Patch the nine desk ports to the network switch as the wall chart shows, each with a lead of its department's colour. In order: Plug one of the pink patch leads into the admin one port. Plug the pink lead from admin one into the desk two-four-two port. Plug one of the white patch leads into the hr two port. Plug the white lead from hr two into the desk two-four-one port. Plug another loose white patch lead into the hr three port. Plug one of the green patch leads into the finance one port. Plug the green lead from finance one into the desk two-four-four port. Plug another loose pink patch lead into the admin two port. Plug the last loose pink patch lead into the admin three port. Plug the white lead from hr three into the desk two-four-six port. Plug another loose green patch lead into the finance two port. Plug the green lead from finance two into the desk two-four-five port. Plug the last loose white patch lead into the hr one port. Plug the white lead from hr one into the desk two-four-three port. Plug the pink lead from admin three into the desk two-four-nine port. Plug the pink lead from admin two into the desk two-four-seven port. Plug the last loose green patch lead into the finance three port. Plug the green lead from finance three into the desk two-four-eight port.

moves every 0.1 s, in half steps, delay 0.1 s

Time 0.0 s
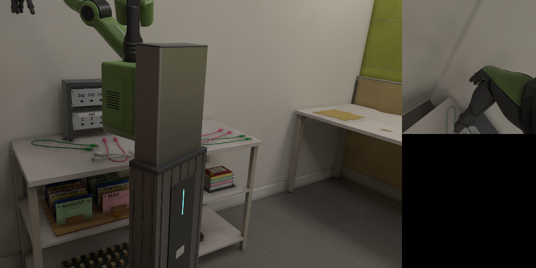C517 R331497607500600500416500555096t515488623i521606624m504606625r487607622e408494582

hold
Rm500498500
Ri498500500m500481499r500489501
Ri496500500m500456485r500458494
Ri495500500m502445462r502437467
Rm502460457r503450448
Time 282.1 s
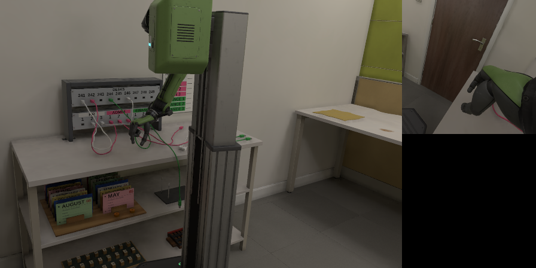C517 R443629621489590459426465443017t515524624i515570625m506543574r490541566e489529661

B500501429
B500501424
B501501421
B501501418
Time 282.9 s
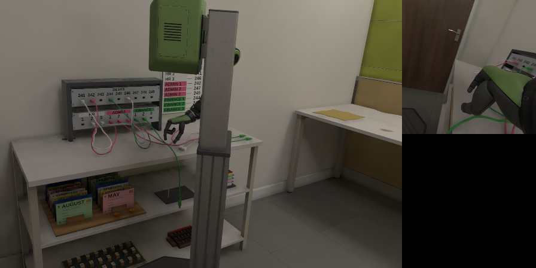C517 R480629637472590468408465482017t515524624i515570625m506543574r490541566e538529652

B501501421
B501501426
B501501430
B500501436
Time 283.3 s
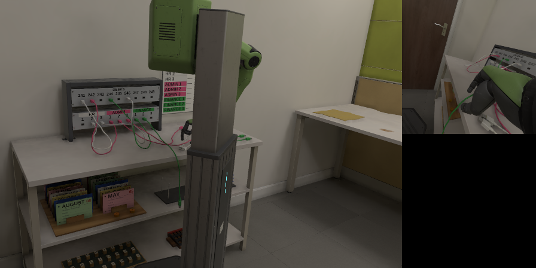C517 R500629639465590475406465503017t515524624i515570625m506543574r490541566e560529640

B500501443
B501501452
B501501460
B501501468
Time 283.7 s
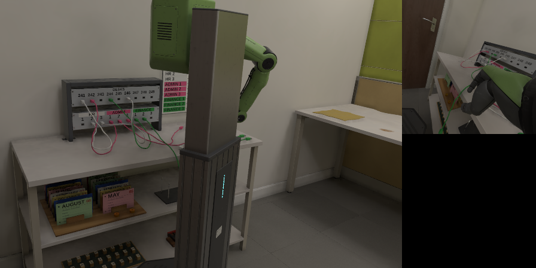C517 R514629637462590481408465518017t515524624i515570625m506543574r490541566e574529628

B501501477
B501501487
R498498500
hold
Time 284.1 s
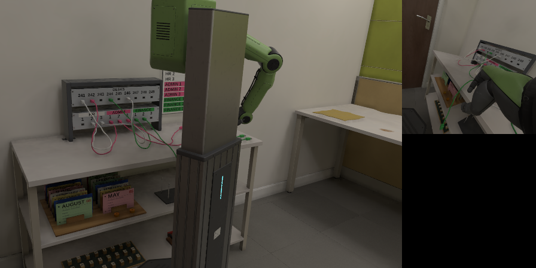C517 R519629636460590484409465524017t515524624i515570625m506543574r490541566e580529622

R498500500
hold
hold
B500500500
R500506500
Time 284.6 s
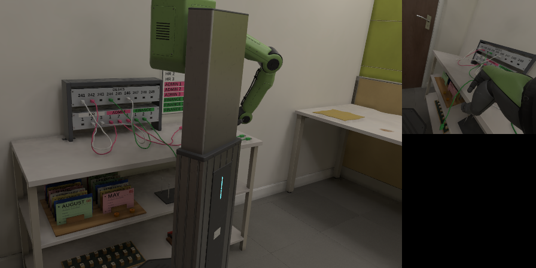C517 R518629636461590484409465524017t515524624i515570625m506543574r490541566e579529622

R500518500e500518500
R500534500e500534500
R500548500e500546496
R500558500e500552492
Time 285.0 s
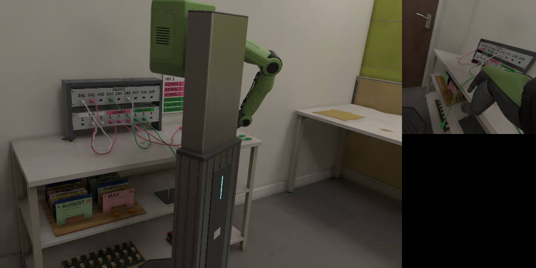C517 R518634636461590484409465524017t515524624i515570625m506543574r490541566e579532622

R498558500e500552490
R498554498e500550494
R498550498e500546498
R498550500e500546500
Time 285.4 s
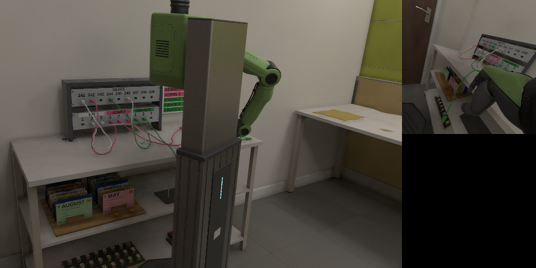C517 R518645636461591485410465525017t515524624i515570625m506543574r490541566e579543621

R498548500e500544500
R500550500e500546500
R500546498e500544502
R500534498e500536508
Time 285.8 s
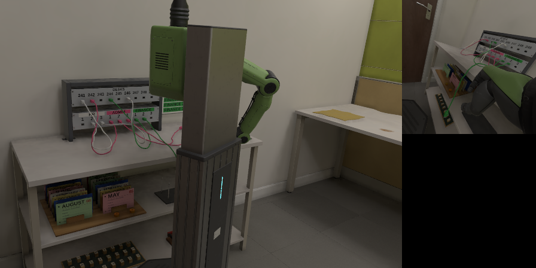C517 R518655636461591485410465525017t515524624i515570625m506543574r490541566e579553621

R498518500e500518506
hold
R500498500
hold
